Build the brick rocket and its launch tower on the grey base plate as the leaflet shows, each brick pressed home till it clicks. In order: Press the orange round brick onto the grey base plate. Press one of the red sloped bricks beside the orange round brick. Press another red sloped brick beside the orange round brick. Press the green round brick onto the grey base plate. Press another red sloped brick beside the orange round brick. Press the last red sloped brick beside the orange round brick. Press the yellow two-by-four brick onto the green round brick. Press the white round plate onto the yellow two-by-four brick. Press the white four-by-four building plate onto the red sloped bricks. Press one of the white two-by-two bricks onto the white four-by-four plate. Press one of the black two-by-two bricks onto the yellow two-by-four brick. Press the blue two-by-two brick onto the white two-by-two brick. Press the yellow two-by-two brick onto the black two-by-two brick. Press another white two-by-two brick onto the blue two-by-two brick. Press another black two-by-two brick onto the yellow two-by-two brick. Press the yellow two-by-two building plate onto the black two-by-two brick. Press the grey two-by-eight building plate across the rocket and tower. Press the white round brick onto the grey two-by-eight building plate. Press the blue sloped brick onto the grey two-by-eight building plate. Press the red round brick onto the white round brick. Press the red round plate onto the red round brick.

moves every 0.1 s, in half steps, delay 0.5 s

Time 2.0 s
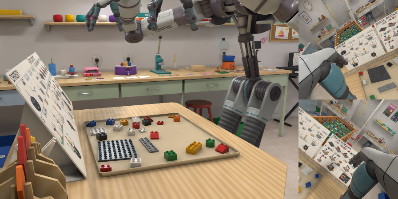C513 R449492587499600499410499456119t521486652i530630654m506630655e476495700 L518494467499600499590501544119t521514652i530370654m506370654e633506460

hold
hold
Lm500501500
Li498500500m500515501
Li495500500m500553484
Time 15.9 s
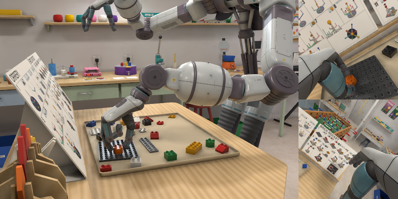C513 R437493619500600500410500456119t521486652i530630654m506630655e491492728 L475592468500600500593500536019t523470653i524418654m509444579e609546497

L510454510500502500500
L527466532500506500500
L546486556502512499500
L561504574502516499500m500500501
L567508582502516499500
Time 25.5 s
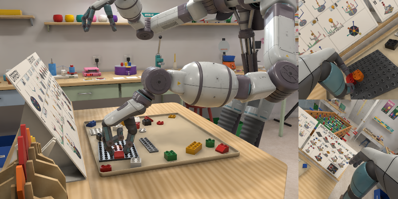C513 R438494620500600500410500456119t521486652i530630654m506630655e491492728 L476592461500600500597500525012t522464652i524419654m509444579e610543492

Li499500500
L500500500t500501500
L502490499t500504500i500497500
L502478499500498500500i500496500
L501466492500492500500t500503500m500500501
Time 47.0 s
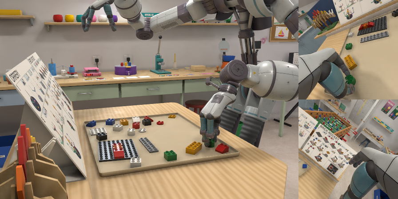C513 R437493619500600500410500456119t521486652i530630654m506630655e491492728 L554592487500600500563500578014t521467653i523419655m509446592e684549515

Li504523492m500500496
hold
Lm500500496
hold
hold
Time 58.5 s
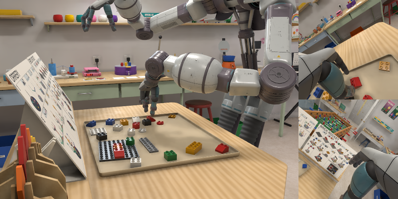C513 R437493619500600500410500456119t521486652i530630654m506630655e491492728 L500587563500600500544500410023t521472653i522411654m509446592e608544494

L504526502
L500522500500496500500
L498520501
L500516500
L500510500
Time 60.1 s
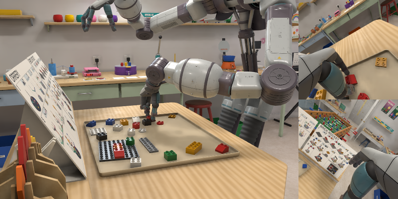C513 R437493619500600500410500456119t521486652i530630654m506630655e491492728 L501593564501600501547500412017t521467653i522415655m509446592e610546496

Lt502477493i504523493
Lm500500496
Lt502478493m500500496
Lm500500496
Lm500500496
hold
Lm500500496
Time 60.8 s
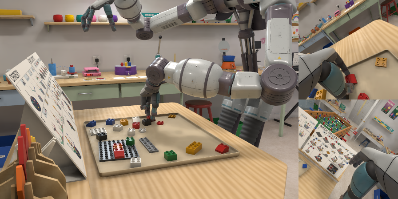C513 R437493619500600500410500456119t521486652i530630654m506630655e491492728 L501593564501600501547500412012t521464652i524418654m509446588e610546496

L500494500
L500482500
L501466494m500499498
L499456486
L492456465500502500500
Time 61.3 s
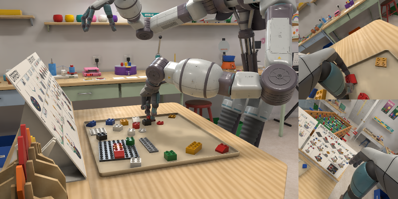C513 R437493619500600500410500456119t521486652i530630654m506630655e491492728 L501593564501600501547500412012t521464652i524418654m509446582e610546496

L487466440500504500500
L483480416499506498500
L479490398502508499500
L476496385502508499500
L475498378500508500500
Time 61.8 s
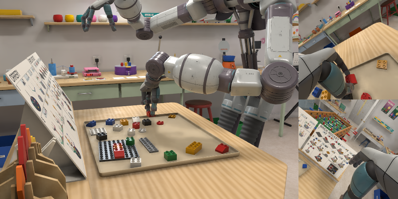C513 R437493619500600500410500456119t521486652i530630654m506630655e491492728 L500585561500600500546500411012t521464652i524418654m509445579e609543493

L474496377499508498500
L475498375499508498500
L472498375500508500500t504478493m500499500
L472498375498508501500
L473496379497508500500
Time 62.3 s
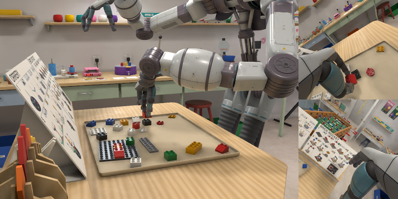C513 R437493619500600500410500456119t521486652i530630654m506630655e491492728 L495582535501600501541501409012t521464652i524418654m509445579e608535485

L474496384497508500500
L476496393497508500500
L478498401497506500500
L481498414497506500500
L485500425
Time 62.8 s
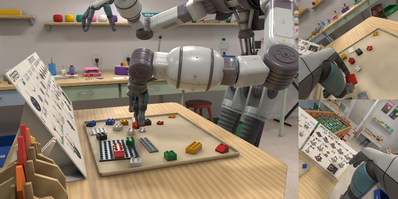C513 R437493619500600500410500456119t521486652i530630654m506630655e491492728 L489582503501600501534501406012t522464652i524418654m509444579e602527481

L486506439499504498500
L489512449
L492516465497502500500
L495520481
L496516493498502501500
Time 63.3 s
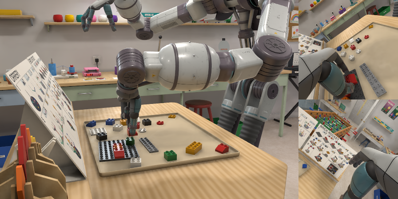C513 R437493619500600500410500456119t521486652i530630654m506630655e491492728 L484581479500600501529501404012t522464652i524418654m509444579e591521480

L500510497
hold
hold
hold
L498504501499502498500
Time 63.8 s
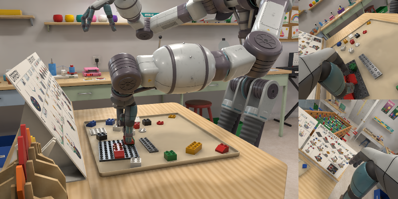C513 R437493619500600500410500456119t521486652i530630654m506630655e491492728 L482585471501600501527501404012t522464652i524418654m509444579e585518481

L498510501499504498500
L497516503
L498520501
L497518500
L499514498
L500510500
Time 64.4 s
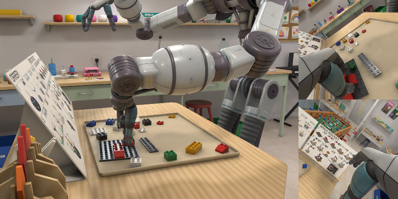C513 R437493619500600500410500456119t521486652i530630654m506630655e491492728 L482586471501600500525500403012t522464652i524418654m509444579e584518482

L500508500
L500506500
hold
L500502500
L500502500
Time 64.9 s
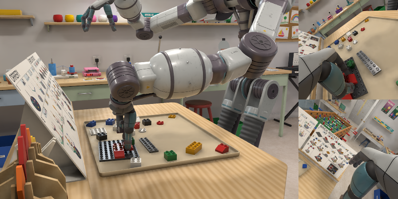C513 R437493619500600500410500456119t521486652i530630654m506630655e491492728 L481590471501600500525500403012t522464652i524418654m509444579e583519483

L500504500
L500506500
L500510500
L500516500
L500524500
L500528500500500500500
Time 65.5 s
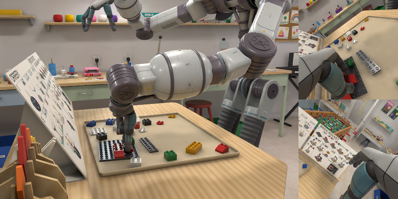C513 R437493619500600500410500456119t521486652i530630654m506630655e491492728 L481591471501600500525500403012t522464652i524418654m509444579e583519483

L500528500t501478494
L500528500
hold
hold
hold
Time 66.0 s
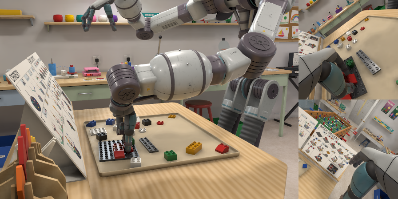C513 R438493619500600500410500456119t521486652i530630654m506630655e491492728 L481591471500600500525500403012t523464652i524419654m509444579e582519484

L500510500
L500506500
L500504500
hold
hold
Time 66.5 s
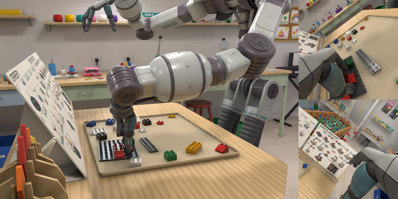C513 R438494619500600500410500456119t521486652i530630654m506630655e491492728 L481593471500600500525500403013t522465653i524419654m509444579e582520484

hold
hold
hold
L500502500
L500498500
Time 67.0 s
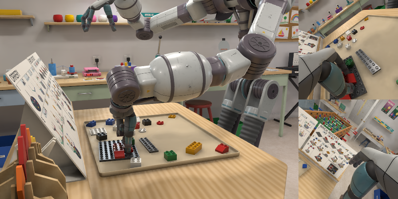C513 R437493619500600500410500456119t521486652i530630654m506630655e491492728 L481593471501600500525500403013t521464653i524419654m509444579e583520484

L500496500
L500494500
L500494500
hold
hold
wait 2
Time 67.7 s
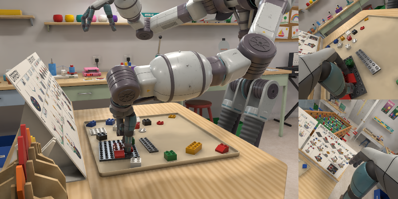C513 R437493619500600500410500456119t521486652i530630654m506630655e491492728 L481592471501600500525500403013t521464653i524418654m509444579e583520484

hold
L501502502
hold
hold
L502502499
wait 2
L498502501
L498504501
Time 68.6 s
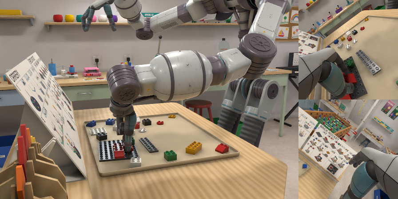C513 R437493619500600500410500456119t521486652i530630654m506630655e491492728 L482592471501600500525500403013t521464653i524418654m509444579e583520484

L500506500
L500506500
L500504500
L500504500
hold
hold
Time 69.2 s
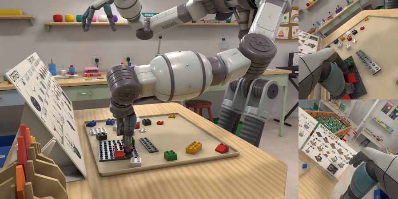C513 R437493619500600500410500456119t521486652i530630654m506630655e491492728 L482592471501600500525500403013t521464653i524418654m509444579e583520484

L500502500
Lt503483495i502517495
L500500500t501494499i501506499
Lt500501500i500499500
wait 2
Lt500501500i500499500
hold
Lt500501500i500499500
hold
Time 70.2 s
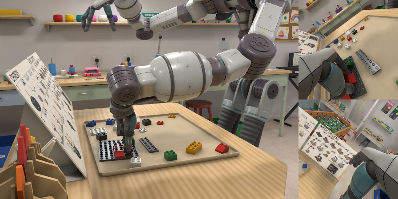C513 R437493619500600500410500456119t521486652i530630654m506630655e491492728 L482593471501600500525500403016t521467653i524416654m509444579e583520484

hold
L501494502500502500500t500502500m500501505
L503488500500504500500t500499500i499499500m500502514
L503488500t500496500i499503500
hold
Lt500496500
Lt501496499
Lt502487497i502512497m500500497
Lt502479494i503521494m500501496
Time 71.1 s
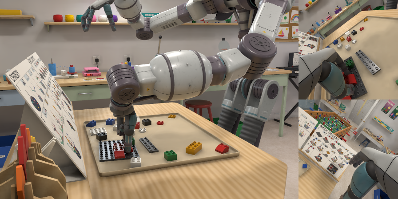C513 R437493619500600500410500456119t521486652i530630654m506630655e491492728 L482591471501600500523500403015t521466653i523415654m509446591e583520483

Lt502478493i503522493m500500496
Lt502477493i504523493m500500496
Lm500500496
Lm500500496
Lt502477493m500500496
hold
Lm500500496
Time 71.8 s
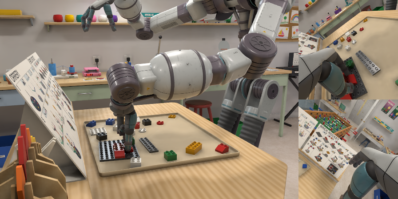C513 R437493619500600500410500456119t521486652i530630654m506630655e491492728 L482591471501600500523500403011t521463653i523418654m509446588e583520483

L500500500
L498498501
L498498501502498499500m500498499
L498500501
L500502500
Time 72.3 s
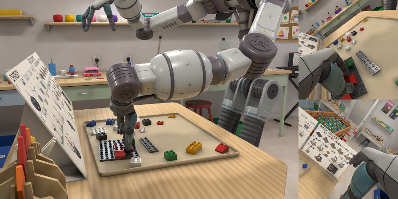C513 R437493619500600500410500456119t521486652i530630654m506630655e491492728 L482591471501600500523500403011t521463653i523418654m509446582e583520483

L500504500
hold
L500504500
L500506500
hold
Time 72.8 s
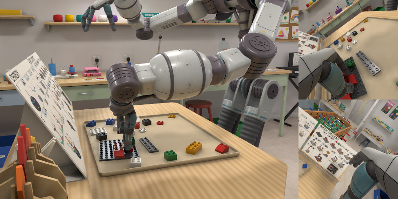C513 R437493619500600500410500456119t521486652i530630654m506630655e491492728 L482591471501600501524500403012t521463653i524418654m509444579e583520484

L500510500
L500516500t504477492m500500499
L500520500
L501526502
L500524500
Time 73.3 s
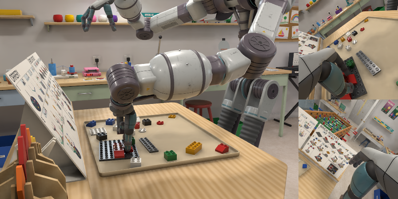C513 R437493619500600500410500456119t521486652i530630654m506630655e491492728 L482591471501600501524500403012t521463653i524418654m509444579e583520484

Lt503477493
L502522499499500498500
hold
hold
L501510502e505498496
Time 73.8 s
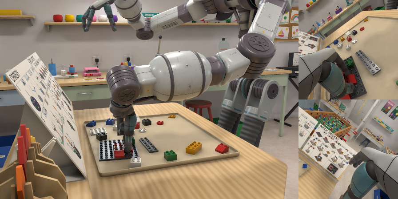C513 R438493619500600500410500456119t521486652i530630654m506630655e491492728 L482592471501600501524500403012t521464652i524418654m509444578e582520484

L501502502t502482495i502517495
L500500500t501494499i501506499
Lt501500500i500499500
hold
Lt500501500
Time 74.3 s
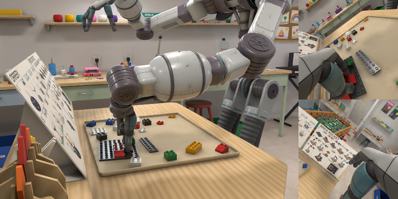C513 R438494619500600500410500456119t521486652i530630654m506630655e491492728 L482592472501600500524500403012t521464652i524419654m509444578e582520484

Li500500499
L500500500i500499500
L500490500t500503499i499496500
L503476500500498500500t500504499
L514468501501486502500t501505500i500498500m500501503
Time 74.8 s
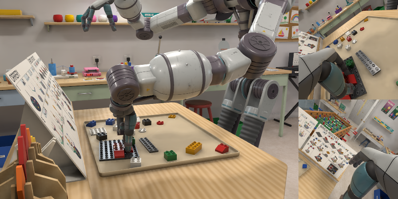C513 R437493619500600500410500456119t521486652i530630654m506630655e491492728 L482592472501600500524500403016t521466653i523416654m509444578e583519483

L527472504501470502500m500502508
L541484505501454502500t500502501i499499501m500502509
L548492505501442502500t500502501m499501509
L553500505503434500500m499499506
L552502507503434500500m500500503e630512479
L552502507501434502500m500499502
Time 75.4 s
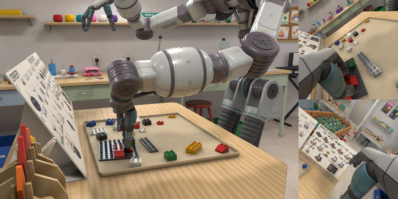C513 R437493619500600500410500456119t521486652i530630654m506630655e491492728 L483587472501600500530500405021t521471652i523413654m509445580e590520480

L551500505501434502500
L551502505501434502500
L549500503500434503500m500500501
L549502503500434503500
L549502503501434502500
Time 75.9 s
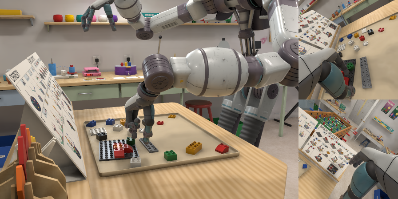C513 R437493619500600500410500456119t521486652i530630654m506630655e491492729 L495585473501600500573499432024t521473653i522411655m509446591e621525474

L549502503501434502500
L550500501501434502500
L550500501500434500500
L548500499500434500500e543540540
L548500499499434498500
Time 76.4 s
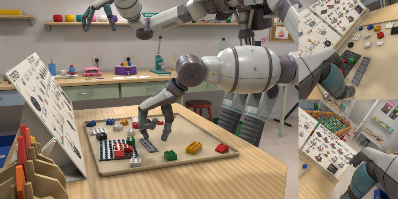C513 R437493619500600500410500456119t521486652i530630654m506630655e491492729 L507584475500600500599500483024t521473653i522411655m509446592e645523473

L551502499499432498500
L551500499499432498500
L551502499499434498500
L551502499500434497500
L552502501499434496500
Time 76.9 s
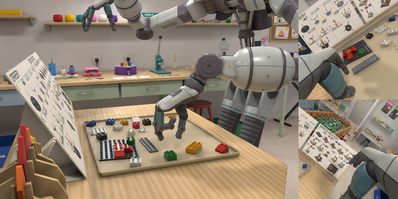C513 R437493619500600500410500456119t521486652i530630654m506630655e491492728 L519584475499600501592501539024t521473653i522411655m509446593e659530481

L554504500499434496500e487548550
L554504500499434496500e482546548
L554506500499434496500e478546549
L555508504501434494500e475546552
L555510504502434496500e472544551
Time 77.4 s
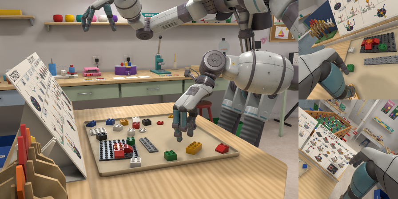C513 R437493619500600500410500456119t521486652i530630654m506630655e491492728 L532583475498600500555501583024t521473653i522411655m509446593e663542494

Re500494503 L552510504502436496500e471540550
L539510504501454494500
L521504503499472496500
L513504503499482496500
L513504503502486496500e484520528
